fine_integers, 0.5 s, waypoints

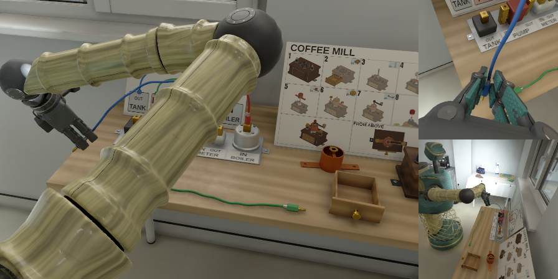R 660 -82 88, 40 -27 -87, -72 -69 -11, 15. Camera -114 -459 619, 83 6 -55, 8 -100 1
65957,-8158,8779,27024,-11959,7585,1509

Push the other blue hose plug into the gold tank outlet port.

71441,-12002,12068,25696,-7276,14562,19
